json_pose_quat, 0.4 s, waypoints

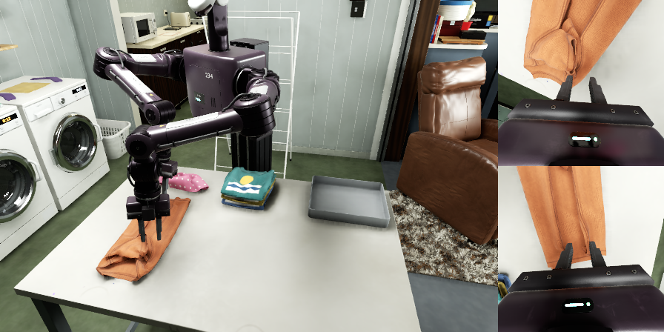R 418 44 871, 23 1 -97, 49 -86 11, 32. L 563 226 882, 15 5 -99, -83 55 -10, 32. Base. Camera 876 901 1513, -63 -59 -51, -67 74 -1
{"right": {"position": [0.418, 0.044, 0.871], "rotation": [0.025, 0.959, 0.259, 0.114], "gripper": 0.032}, "left": {"position": [0.563, 0.226, 0.882], "rotation": [0.076, -0.475, 0.876, -0.014], "gripper": 0.032}, "base": [0.000, 0.000, 0.000]}

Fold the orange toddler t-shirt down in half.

{"right": {"position": [0.420, 0.022, 0.875], "rotation": [-0.011, 0.998, 0.046, 0.036]}, "left": {"position": [0.503, 0.186, 0.898], "rotation": [0.032, -0.614, 0.787, -0.054]}}
